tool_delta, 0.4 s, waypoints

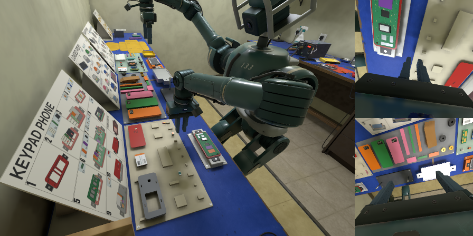R -141 200 945, 0 100 0, -30 0 95, 110. L 37 435 521, 0 100 0, -95 1 -31, 17. Base. Camera 480, 3 59 81, 100 -5 0

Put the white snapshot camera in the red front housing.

R500500500 L481526513499500500500
